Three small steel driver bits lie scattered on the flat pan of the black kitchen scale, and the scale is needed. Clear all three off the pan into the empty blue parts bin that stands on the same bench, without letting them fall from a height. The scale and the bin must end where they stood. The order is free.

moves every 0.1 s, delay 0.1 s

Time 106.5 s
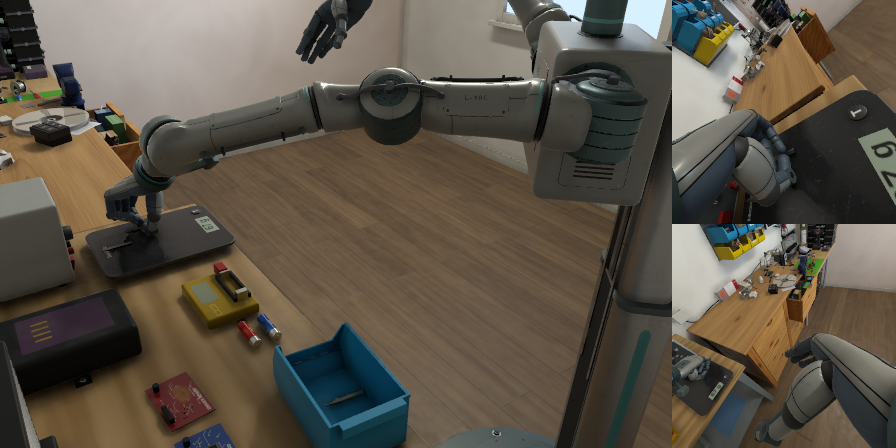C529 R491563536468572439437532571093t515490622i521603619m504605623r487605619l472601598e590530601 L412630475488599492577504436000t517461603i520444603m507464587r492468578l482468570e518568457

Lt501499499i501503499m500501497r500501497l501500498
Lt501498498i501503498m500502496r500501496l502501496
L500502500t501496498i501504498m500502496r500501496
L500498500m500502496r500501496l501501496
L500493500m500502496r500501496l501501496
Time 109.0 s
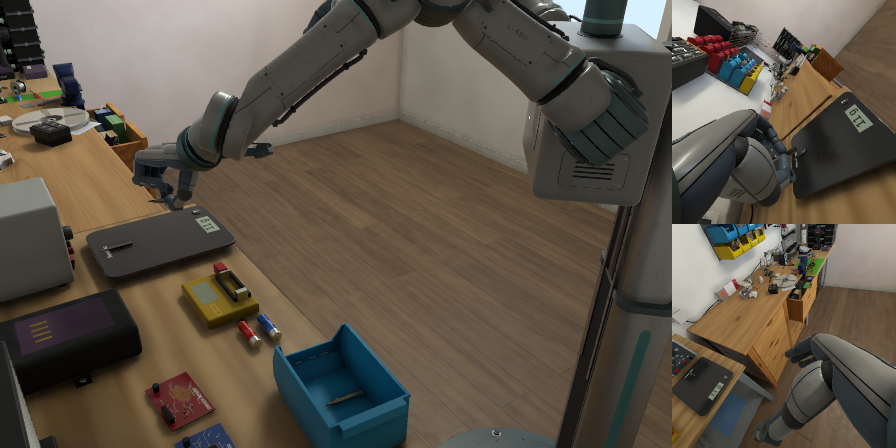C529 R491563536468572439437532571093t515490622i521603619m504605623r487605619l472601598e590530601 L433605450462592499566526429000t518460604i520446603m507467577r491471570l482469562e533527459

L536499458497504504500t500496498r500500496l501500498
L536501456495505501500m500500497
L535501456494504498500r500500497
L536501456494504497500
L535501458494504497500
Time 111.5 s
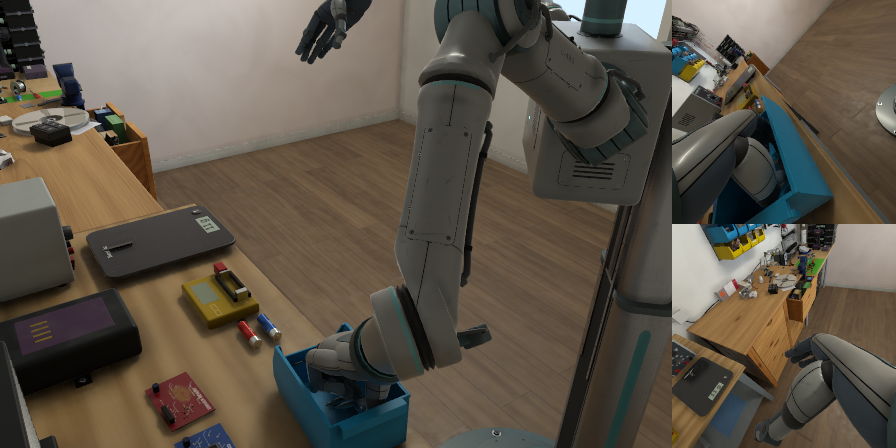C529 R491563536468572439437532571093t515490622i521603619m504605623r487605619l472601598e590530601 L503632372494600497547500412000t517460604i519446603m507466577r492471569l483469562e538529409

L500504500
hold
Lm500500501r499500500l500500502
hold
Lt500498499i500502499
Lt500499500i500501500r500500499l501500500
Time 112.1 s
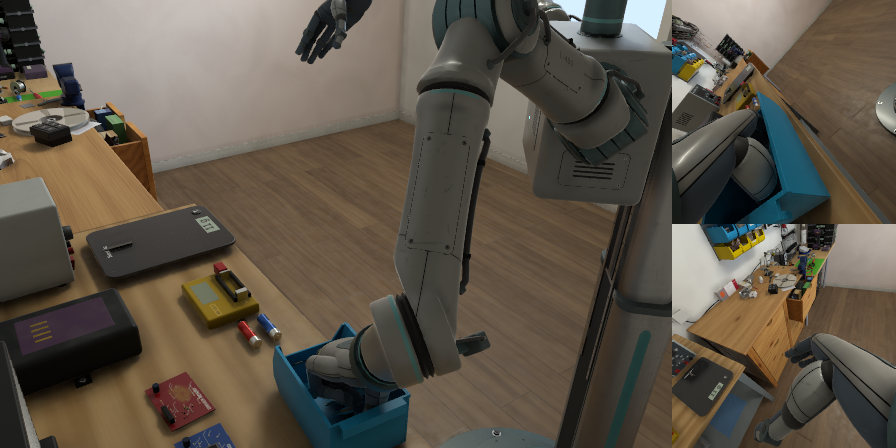C529 R491563536468572439437532571093t515490622i521603619m504605623r487605619l472601598e590530601 L503633372494600497547500412000t517460604i519446603m507466578r492471570l482469563e538530408

Lt500501500i500499500m500500499r501500499l501500499
Lt500503500i500497501
Lt500506501i499495501
Lt500508501i498491501m500499503r499499503l500500502
Lm500499506l499499504
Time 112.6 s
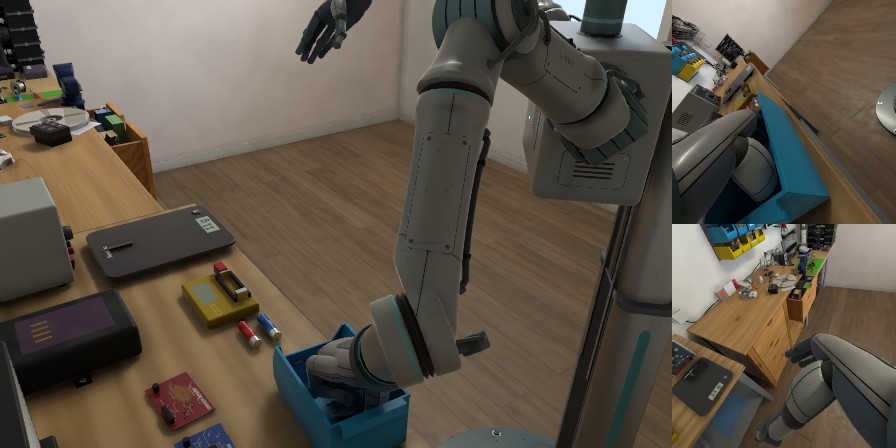C529 R491563536468572439437532571093t515490622i521603619m504605623r487605619l472601598e590530601 L503633372494600497547500412000t517463604i519443604m507466577r492471570l483469562e538530408

Lt500503499m499498507r499498504l500499505
Lm499499505r500499503l500498504
Lm500499503r500499503l500499502
L500499500m500499502l500499502
L500490500r500500502l500500502
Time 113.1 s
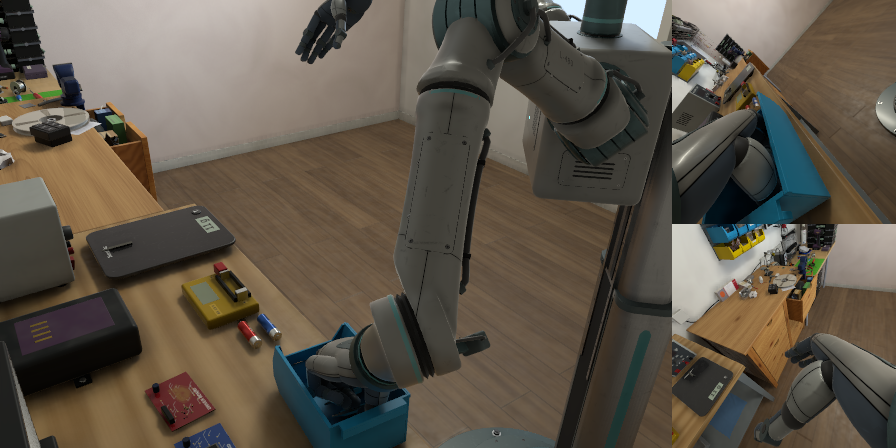C529 R491563536468572439437532571093t515490622i521603619m504605623r487605619l472601598e590530601 L503633372494600497547500412004t517469604i518436605m506464585r492468576l482468567e538530408

L500478500
L499466501m500500501e509482510
L497458504l500500502e511479514
L491455509499499502500
L483457515497498504500
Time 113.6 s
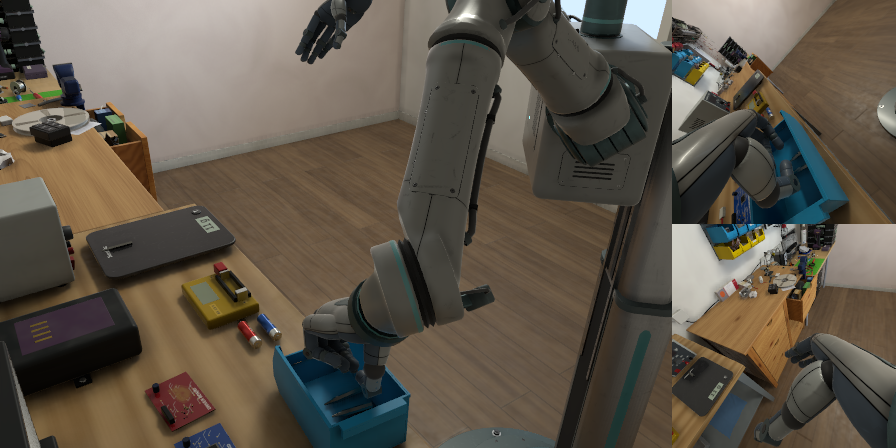C529 R491563536468572439437532571093t515490622i521603619m504605623r487605619l472601598e590530601 L502617373494600496547500412004t517469604i518435605m506464587r492469578l482468570e541523413

L473467524496497507500
L466479531496496510500
L463490535497495512500
L463497534497495513500
L462500535499495513500
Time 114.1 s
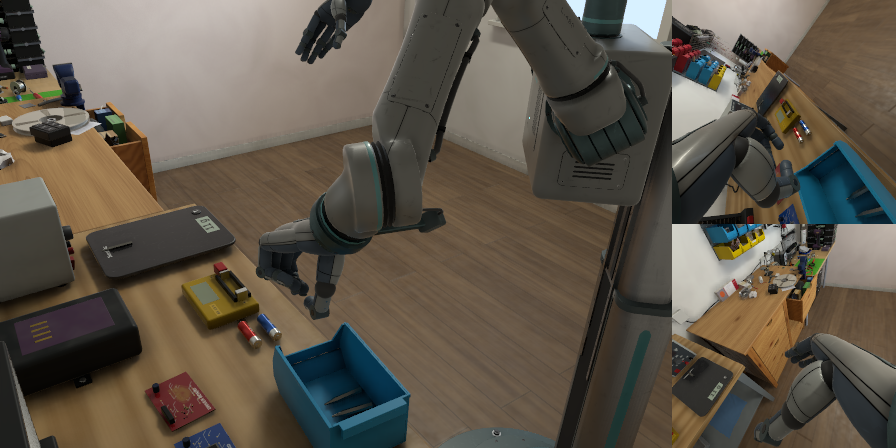C529 R491563536468572439437532571093t515490622i521603619m504605623r487605619l472601598e590530601 L485604388477597488554502416004t517469604i518435605m506464587r492469578l482468570e543514430

L463500535501494513500e500498518
L462500535503494511500e498500516
L461500535504494508500
L461501536506494506500
L460500537507495505500
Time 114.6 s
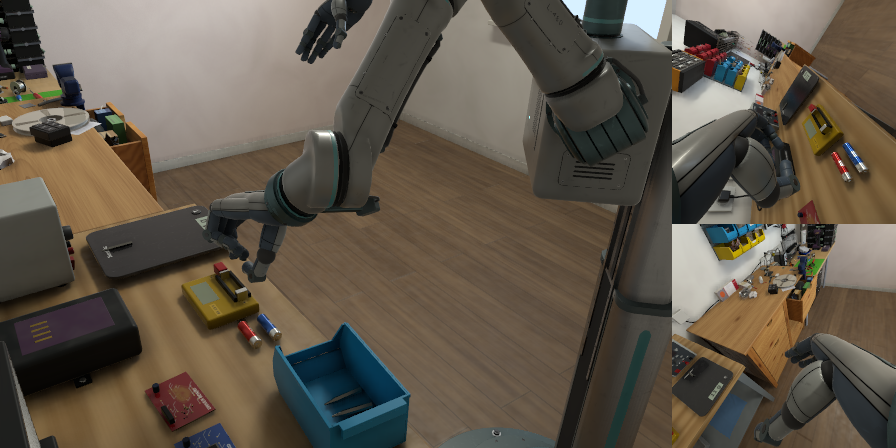C529 R491563536468572439437532571093t515490622i521603619m504605623r487605619l472601598e590530601 L464604407461592489561516422004t517469604i518435605m506464587r492469578l482468570e541514441

L460500537507495504500
L461500536506494503500
L461500536506494502500
L461500535506494502500
L461501535505494500500
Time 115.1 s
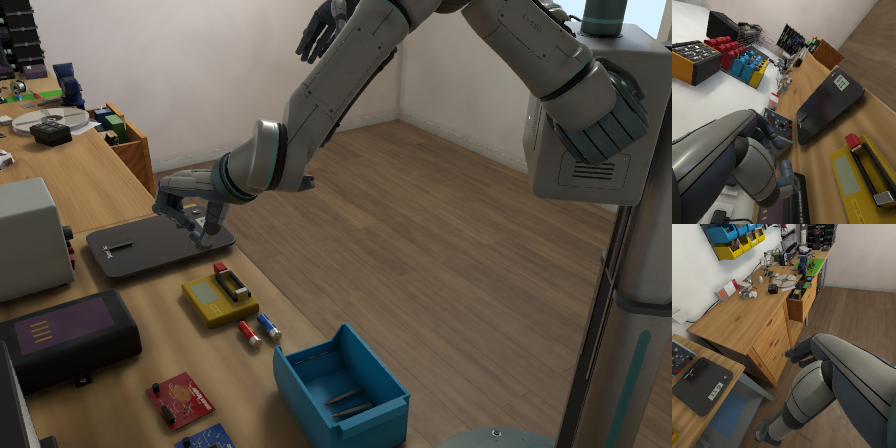C529 R491563536468572439437532571093t515490622i521603619m504605623r487605619l472601598e590530601 L441604429458590496568529433004t517469604i518435605m506464587r492469578l482468570e534523453

L461503535504494497500
L460507536503494495500
L461511535502494494500
L462516534500494492500
L463519532499494492500
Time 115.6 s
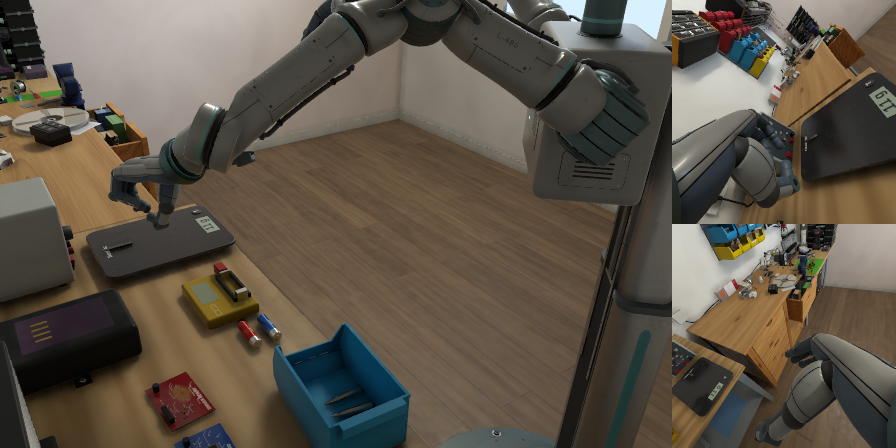C529 R491563536468572439437532571093t515490622i521603619m504605623r487605619l472601598e590530601 L421609448468595496578524442004t517469604i518435605m506464587r492469578l482468570e527537461

L467521529498495494500
L473520524498497495500
L481516517498498497500
L488510509499498499500
L494504503
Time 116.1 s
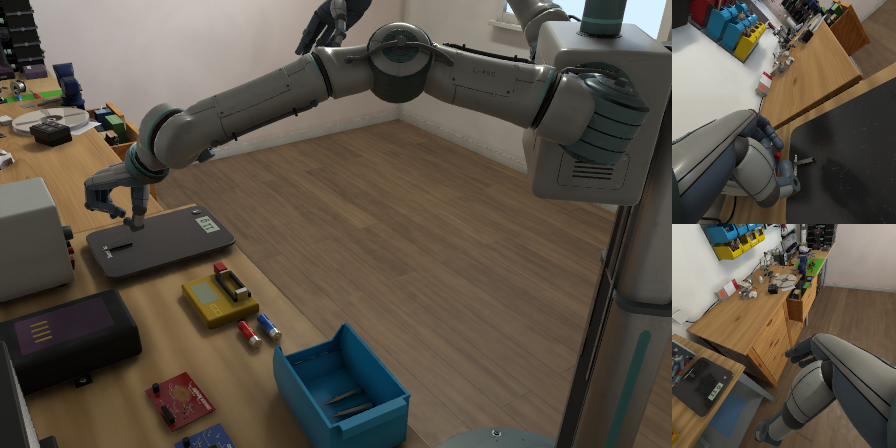C529 R491563536468573439437532571093t515490622i521603619m504605623r487605619l472601598e590530601 L409618460477597492583516446004t517469604i518435605m506464587r492469578l482468570e521553461

hold
hold
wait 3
L499500499
hold
hold
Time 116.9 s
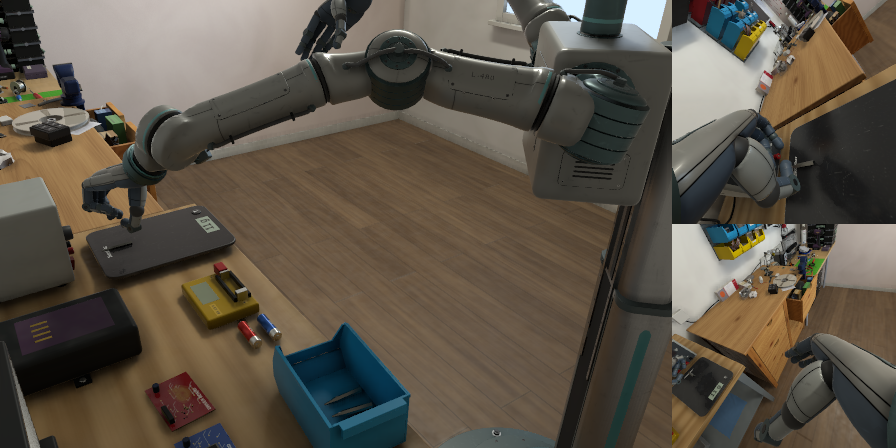C529 R491563536468572439437532571093t515490622i521603619m504605623r487605619l472601598e590530601 L408618460476597492583516447004t517469604i518435605m506464587r492469578l482468570e520556460

hold
L501506500499500497500
L502513500499500494500
L501516500499500493500
L500517500499499492500
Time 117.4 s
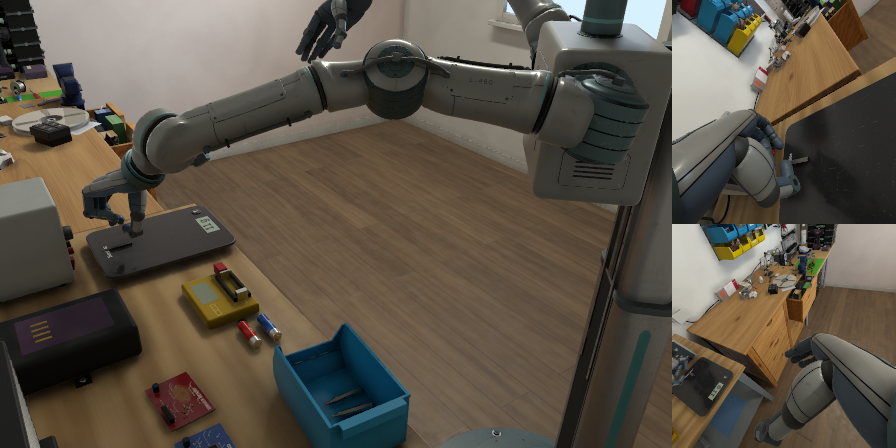C529 R491563536468572439437532571093t515490622i521603619m504605623r487605619l472601598e590530601 L409622460482598491584511447004t517469604i518435605m506464587r492469578l482468570e519559459

L500517500499499494500
L501516500499500496500
L501512500
L500508500
L499504500
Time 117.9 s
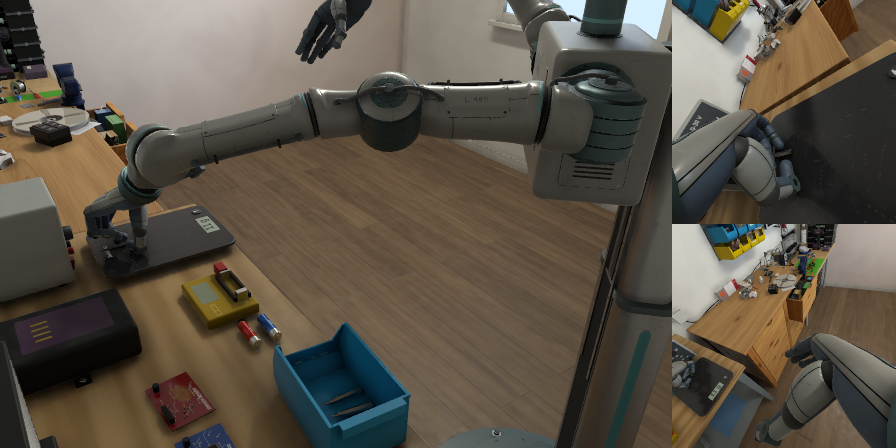C529 R491563536468572439437532571093t515490622i521603619m504605623r487605619l472601598e590530601 L409630460490599489585503447004t517469604i518436604m506464587r492469578l482468570e518569453

Li500500501
hold
Li500499501
Lt500496500i500504500
hold
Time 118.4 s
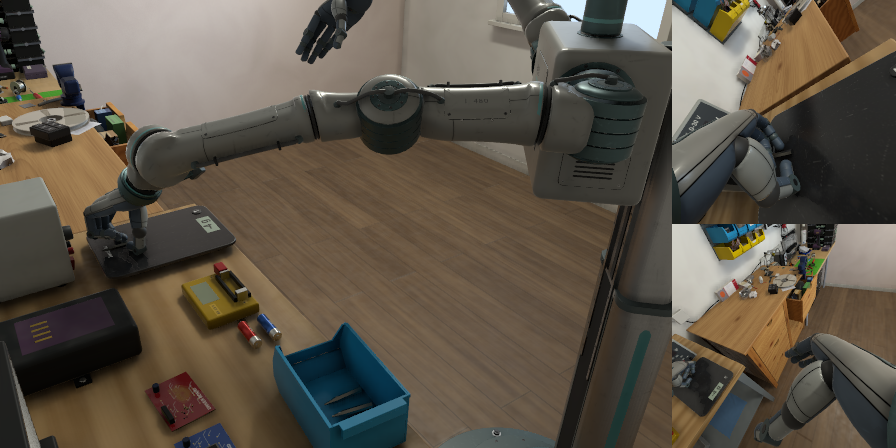C529 R491563536468572439437532571093t515490622i521603619m504605623r487605619l472601598e590530601 L409630460490599490585503447004t517469604i518437604m506464587r492469578l482468570e517570452

Lt500496500
Lt500497501i500504500
Li500504500
Lt500498500i500504499
Lt500497500i500504499
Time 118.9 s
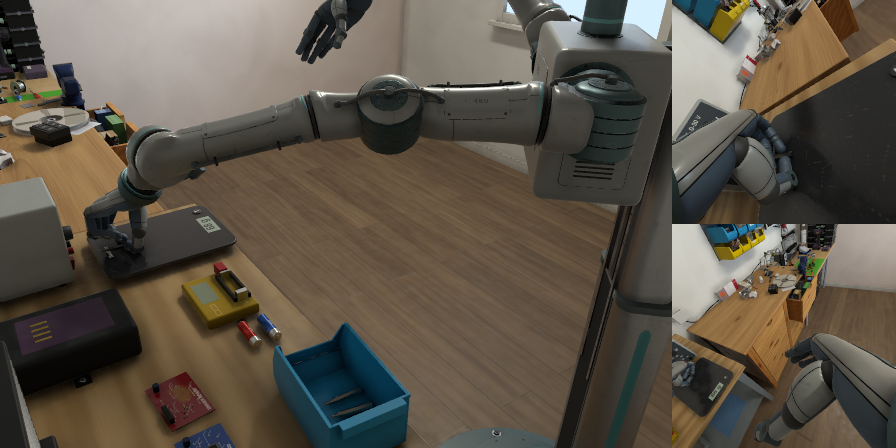C529 R491563536468572439437532571093t515490622i521603619m504605623r487605619l472601598e590530601 L409630460490599490585503447000t517463604i519443604m506464587r492469578l482468570e517570452

L500502500t500497500i500504499
Lt500499500i500501500
Lt501499499i501502499m500500499r500501498l501500499
Lt501498498i501503498m500502496r500501496l502501496
L500498500
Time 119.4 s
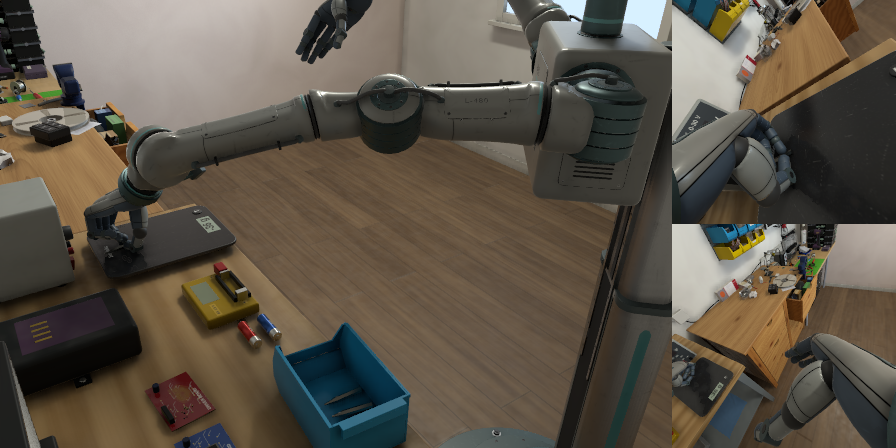C529 R491563536468572439437532571093t515490622i521603619m504605623r487605619l472601598e590530601 L409630460490599489585503447000t517461603i520445603m506464586r492469577l482468569e517569452

L500493500t500497499i500504498m500502496r500501496l502501496
L499488501t500497499m500502496r500501496l501501496
L500487500t500496499m500502496r500501496l501501496
L500486500t500497499m500501496r500501496l501500497
L500485500t500498499i500502499r500501496
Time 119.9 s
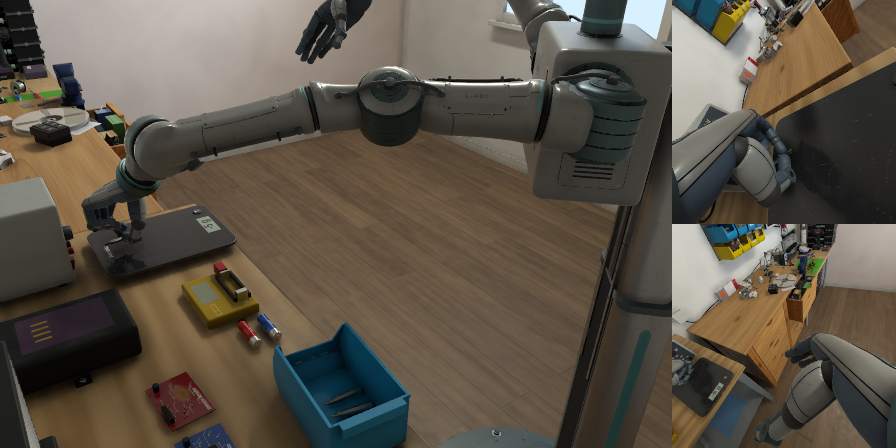C529 R491563536468572439437532571093t515490622i521603619m504605623r487605619l472601598e590530601 L409626460490599489585503447000t518461604i520446603m507467580r492470571l483470562e518567453

L500485500r500500497l500499500
L500488500m500499499l500499502
L500493500m500499500r500499500
L500497500
hold
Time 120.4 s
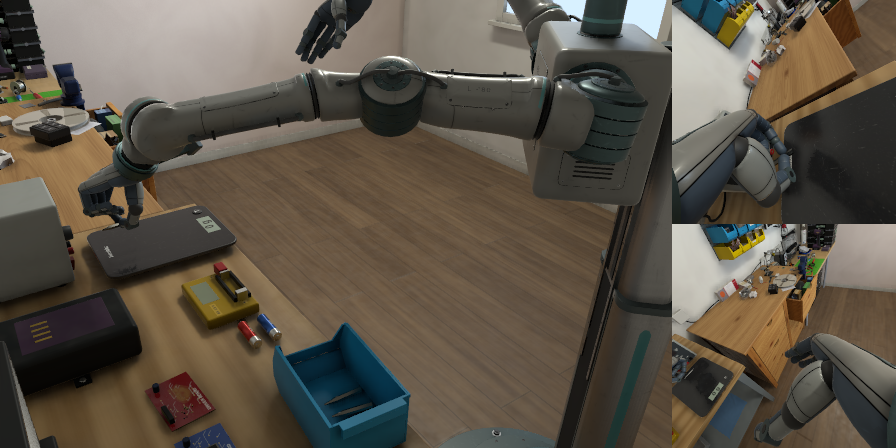C529 R491563536468572439437532571093t515490622i521603619m504605623r487605619l472601598e590530601 L409620460490599489585503447000t518461604i520446603m507467577r492470570l483469562e518563454

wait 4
L500501501
hold
hold
hold
L507491492501501502500
L516482484502502505500
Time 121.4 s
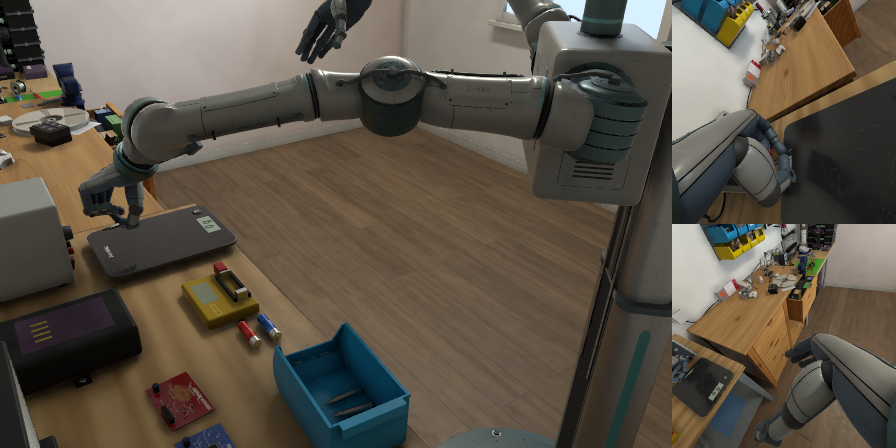C529 R491563536468572439437532571093t515490622i521603619m504605623r487605619l472601598e590530601 L409620460490599489585503447000t518461604i520446603m507467578r492470570l483469562e518564454

L524476479503504509500
L530475474503505511500
L535479468502505512500e520447496
L537483464501506513500t500497499i501503498e520452486
L540487462500507513500r499500498
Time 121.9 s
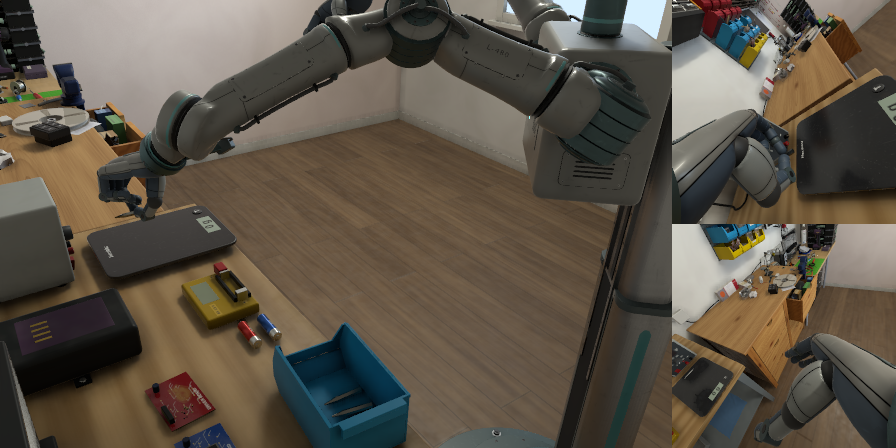C529 R491563536468572439437532571093t515490622i521603619m504605623r487605619l472601598e590530601 L421608448473596495579520442000t518461604i520446603m507467578r492470570l483469562e527538461

L540492462499507511500t500496498i501504498m500500499r500500497l501500500
L539497462497507506500m500501497r500501496l501500499
L540500461495507502500l501500498
L539501462494507499500m500500497r500500496
L539501461493507497500i500504497m500500498
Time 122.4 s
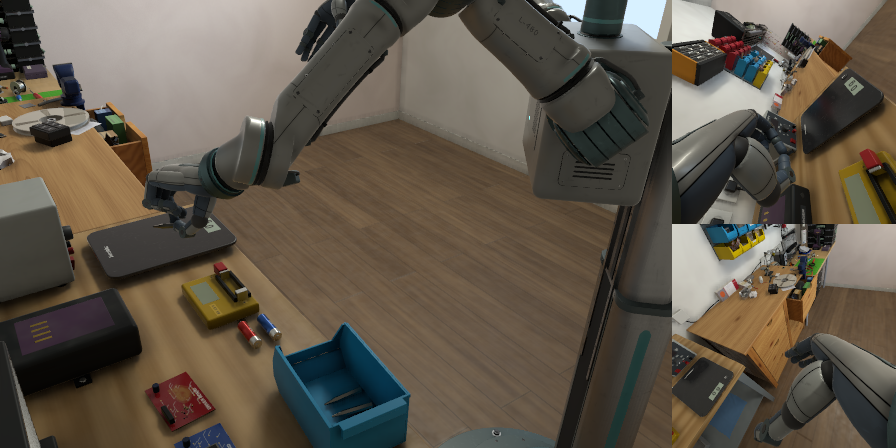C529 R491563536468572439437532571093t515490622i521603619m504605623r487605619l472601598e590530601 L442604428456590496567530432000t518461604i520446603m507467575r492471568l483469561e535521451

L538501462493506496500
L539501461493506496500
L539501461494506495500
L539501462495506492500
L538501462496506489500
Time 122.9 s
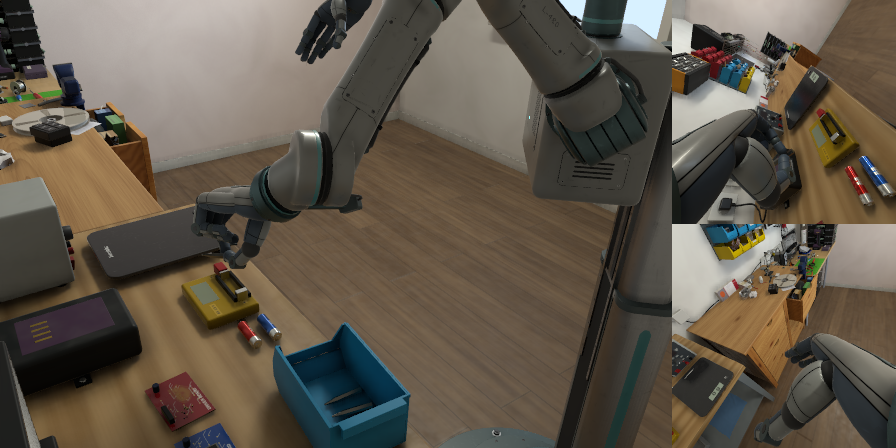C529 R491563536468572439437532571093t515490622i521603619m504605623r487605619l472601598e590530601 L463604408460591490559517421000t517461604i520447603m507467573r492470567l483469560e541515441

L538501461498506486500
L538502461500506485500
L539504460502506484500
L539507461503505485500
L537510463504504487500
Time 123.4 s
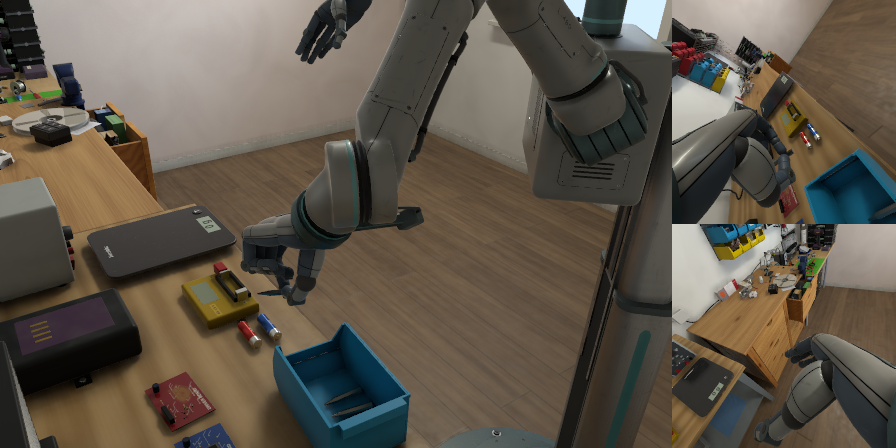C529 R491563536468572439437532571093t515490622i521603619m504605623r487605619l472601598e590530601 L484605388480598491551503414000t517461604i520447603m507467573r492470567l483469560e542515429

L533517469503503491500i501503498m500500499r499500498l501500500
L527524477502502495500t500497498m501500500
L518529488501501497500i500502499m500500502r499500500l500500502
L511532496m500500503r500500501l500500503
L505531500m499499503r500500502l501500504e496511489
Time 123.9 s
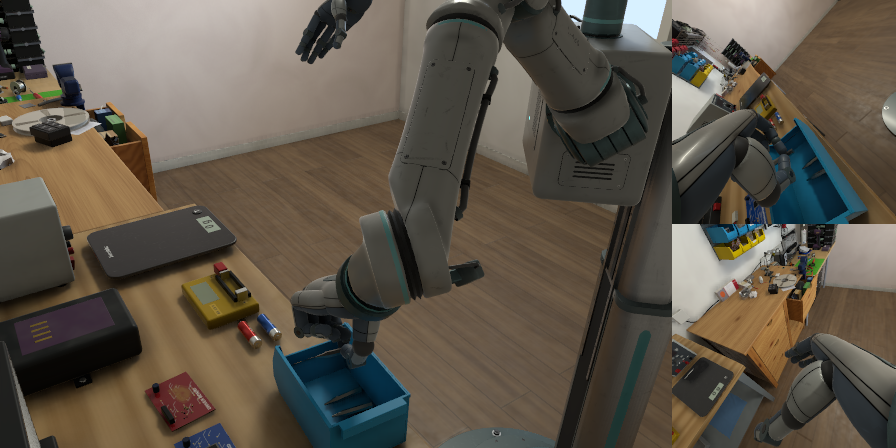C529 R491563536468572439437532571093t515490622i521603619m504605623r487605619l472601598e590530601 L500615374493600497547501412000t517461604i520446603m507467574r492471567l483469559e541521415

L503528501m500499503
L502522501
L501517500
L500514500
L500510500
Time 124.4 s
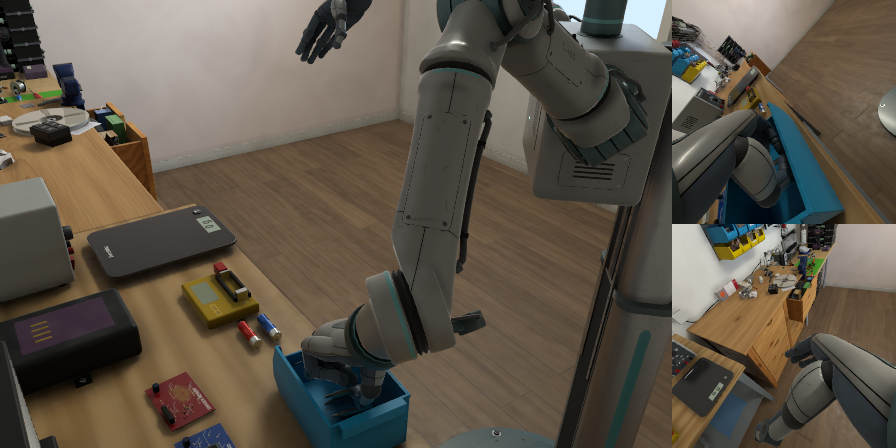C529 R491563536468572439437532571093t515490622i521603619m504605623r487605619l472601598e590530601 L502629374494600497547500412000t517461604i520446603m507466578r492470570l483470562e539527410

L500505501
L500502501
L500500500
hold
hold
hold
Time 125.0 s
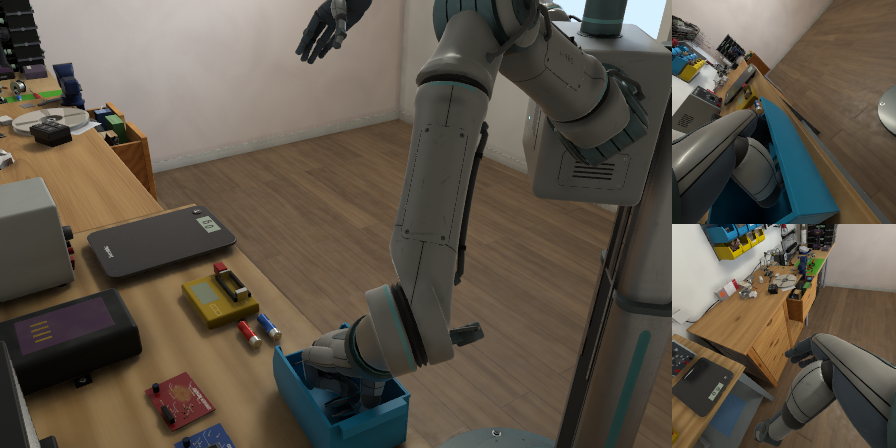C529 R491563536468572439437532571093t515490622i521603619m504605623r487605619l472601598e590530601 L501632374494600497547500412000t517461604i520446603m507466578r492470570l483470562e538528410

Lt500499499i500501499r499500500l500500501
Lt500499500i500501500r499500500l500500501
Lt500502500i500498500r500500499l501500500
Lt500504500i499496501r501500500l501500500
Lt500507500i499490501m500500502r500500501l500500501
Lt500506501m500499503r500499503l500499505
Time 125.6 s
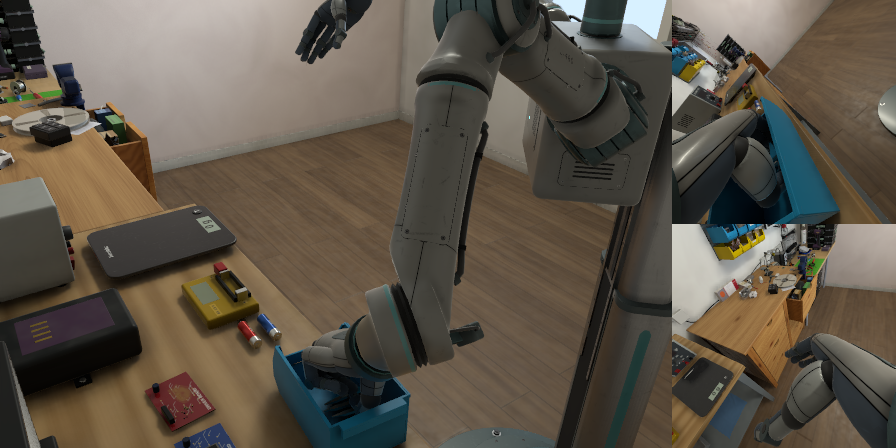C529 R491563536468572439437532571093t515490622i521603619m504605623r487605619l472601598e590530601 L501632374494600497547500412000t517463604i519444604m507466578r492470570l483470562e538528410

Lt500504500i499494501r499500504l500499505
Lm499499503r499500504l500499505
L500496500m499499503r499499503l500498504
L500487500m499499503r500499503l500499502
L500477500m500499503r500499502l500499502
